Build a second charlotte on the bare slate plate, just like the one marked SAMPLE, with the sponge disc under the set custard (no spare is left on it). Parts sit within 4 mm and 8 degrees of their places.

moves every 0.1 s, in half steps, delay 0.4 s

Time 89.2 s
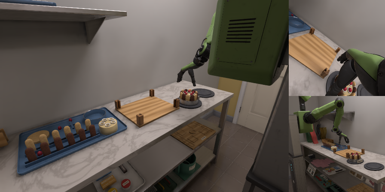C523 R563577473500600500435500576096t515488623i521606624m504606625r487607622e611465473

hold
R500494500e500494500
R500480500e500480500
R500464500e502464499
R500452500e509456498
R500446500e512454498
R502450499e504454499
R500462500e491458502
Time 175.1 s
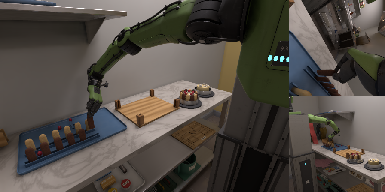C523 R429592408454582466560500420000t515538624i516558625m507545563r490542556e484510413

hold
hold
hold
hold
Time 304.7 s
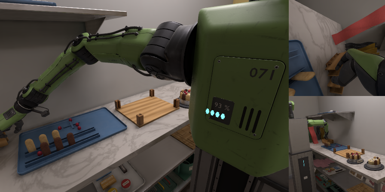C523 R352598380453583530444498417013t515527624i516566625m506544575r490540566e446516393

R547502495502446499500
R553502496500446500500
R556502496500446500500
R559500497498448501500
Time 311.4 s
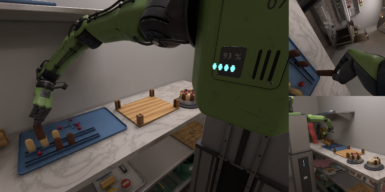C523 R388583376454582465561500421000t515536624i517557625m506545563r490542556e449502397

B489500478
Rt502509498r500501500 B484500468
R507498505 B480501458
B476501449
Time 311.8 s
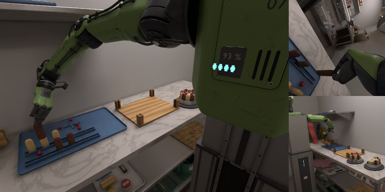C523 R388583378454582466560500420000t515536624i517557625m506545563r490542556e450502397

R502498503 B472501442
R501498502 B468502436
B465502429
B463502425
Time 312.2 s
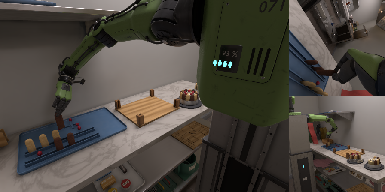C523 R401583400451582471551500414000t516536624i517557625m506545563r490543556e462502410

R506498501 B461503422
R502498499 B460503418
B460503419
B461503420
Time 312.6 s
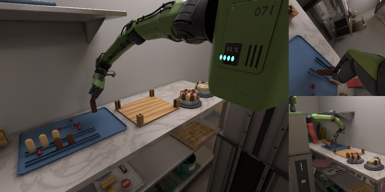C523 R431583437446582481534500406000t516536624i517557625m506545563r490543556e491502434

B461503420
B463503425
B465503429
B467502434
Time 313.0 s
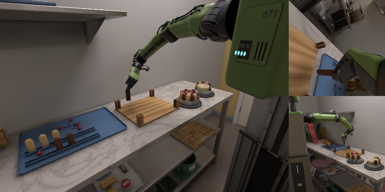C523 R477583474443582494510500401000t516536624i517557625m506545563r490543556e533502456

B471502442
B475502449
R495500497 B479501456
B483501467
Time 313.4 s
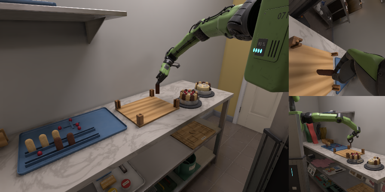C523 R526583497443582507487500401000t516536624i517557625m506545563r490543556e578502467

B488501475
R494500499 B493501484
R493500498 B497501491
B500501485
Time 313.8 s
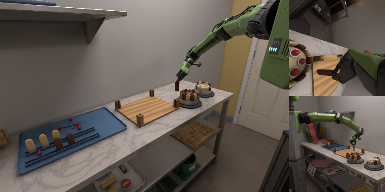C523 R559583505444582515473500404000t516536624i517557625m506545563r490543556e609502468

R497500500 B500501467
R506500501 B500501450
B500501443
B500501448
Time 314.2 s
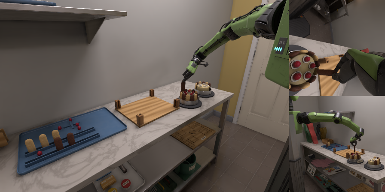C523 R568583506445582518469500405000t516536624i517557625m506545563r490543556e619502467

B500501461
B501501481
R492498499
hold
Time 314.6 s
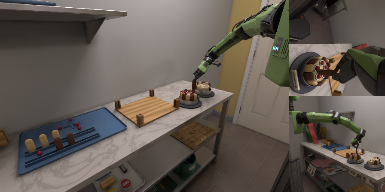C523 R593583511448582525456500410000t516536624i517557625m506545563r490543556e635502466

hold
hold
R502498512500508500500 B500500500
R500496526502520499500
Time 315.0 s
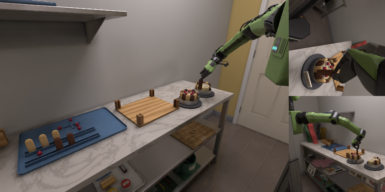C523 R601583512450582528452500413000t516536624i517557625m506545563r490543556e645502464

R500494541500530497500
R501492553500538497500
R502490560502546499500
R503490564500548500500
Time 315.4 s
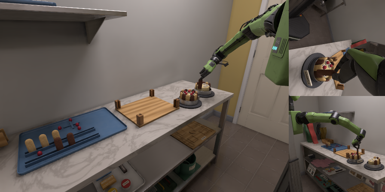C523 R602583514451582530448500415000t516536624i517557625m506545563r490543556e644502464

R504488566501550502500
R504490566503550500500
R504488563503548500500t502510497
R506490559501548502500
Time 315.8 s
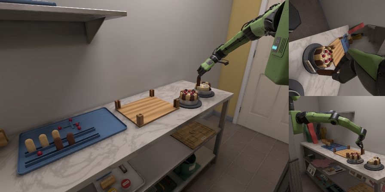C523 R602581526463583543425501434000t516536624i517557625m506545563r490543556e646503464

R506490552502542503500
R505492542504534502500
R504496527504524502500
R501496517501514502500
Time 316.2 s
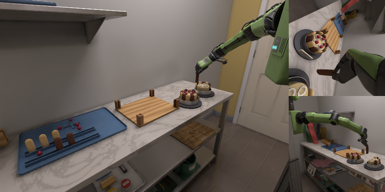C523 R604579540481582553407501464000t516536624i517557625m506545563r490543556e646503463

R501498507
hold
hold
hold
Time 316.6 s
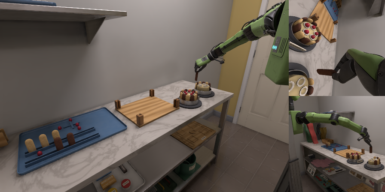C523 R606577548492581558401500486000t517537624i517557625m506545563r490543556e646503464

R499510498e500510500
R499526498e500526500
R500542500e502540499
R500550503e502548499
R500556503e503550498
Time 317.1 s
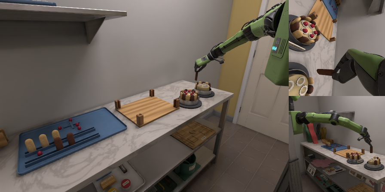C523 R606577548493581558401500488000t517537624i517557625m506545563r490543556e645503464

R498552501e503548498
R498544501e500544500
R500530503e497536502
Rt500509497e498518501
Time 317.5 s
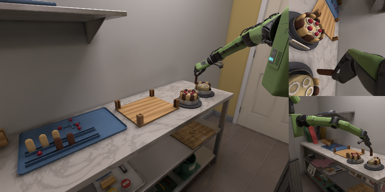C523 R606587548493581558401500488000t517537624i517557625m506545563r490543556e646511464

hold
hold
hold
hold
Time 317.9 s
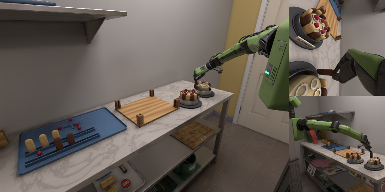C523 R606595549493581558401500488000t517537624i517557625m506545563r490543556e645521464

R507500499
R514500502500500497500
R517498502
R513498500
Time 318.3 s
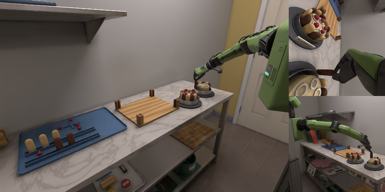C523 R606595548493581558401500488000t516537624i517557625m506545563r490543556e645521464

R507500499
hold
R500500500
hold
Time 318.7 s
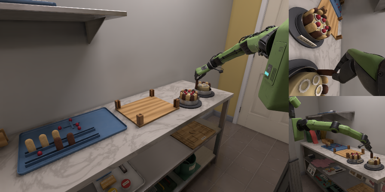C523 R608595549493581558401501487000t516537624i517557625m506545563r490543556e645521464

R500500500
R500510500e498510501
R500526500e498526501
R500540500e498538501
R500544500e500542500
R500540500e498540501
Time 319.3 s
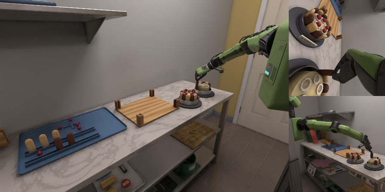C523 R609595549494581558401501488000t516537624i517557625m506545563r490543556e646521463

R500524500e498526501
Re498510501
hold
hold
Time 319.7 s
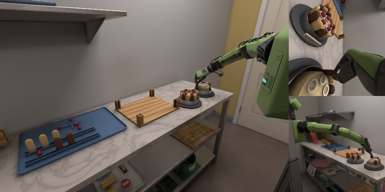C523 R609602549494581558401501488000t516537624i517557625m506545563r490543556e646528463

hold
hold
Rt501505498i500496499
Rt500501500i500499500
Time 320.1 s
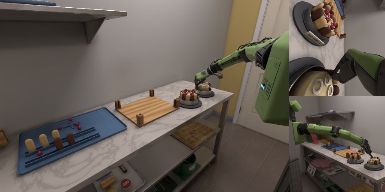C523 R609605549494581558401501488000t516537624i517557625m506545563r490543556e646532463

Rt500499500i500501500
Rt500497500i500502500
hold
hold
Rt500498500m500500502r500499503
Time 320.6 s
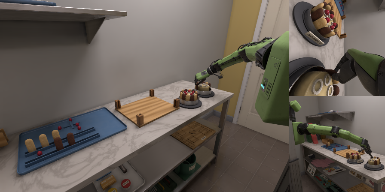C523 R609605549494581558401501488000t516536624i516558625m506545562r490543556e646532463

Ri499501500m500499507r500499505
Rt499499500m500499505r500499505
Rm500499507r500499505
Ri500501500m500500505r500499505
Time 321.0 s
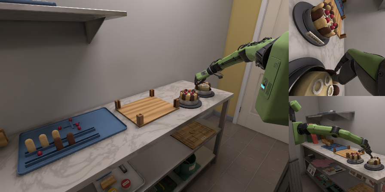C523 R609605549494581558401501488004t516534624i516560625m506545562r490543556e646532463

Rt500499500m500500505r500498504
Rr500499503
R499496498m500500502
R499484498e498482501
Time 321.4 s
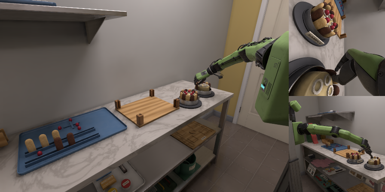C523 R609605549494581558401501488005t515532624i515561625m506544568r490542561e646532463

R499466498e498468501
R502456499e498456501
R500458497e498458501
R500470497e498472501
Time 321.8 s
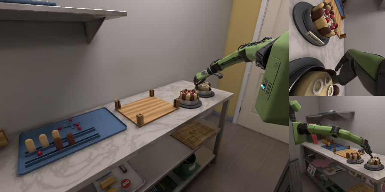C523 R609605549494581558401501488006t515532624i516562625m507544573r490540566e646532463

hold
hold
hold
B501500502
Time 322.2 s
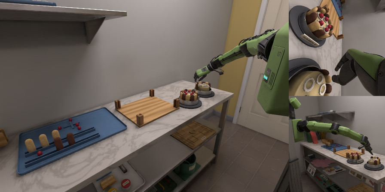C523 R609597549494581558401501488006t515532624i516562625m507544574r490540566e646524463

B503500508
B506500516
B510500525
R494500499 B513500532
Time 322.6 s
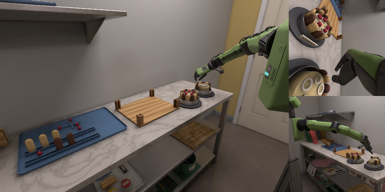C523 R609596549494581558401501488006t515532624i516562625m507544574r490540566e646522463

B516501540
R496498498 B519501547
B522501553
B525501558
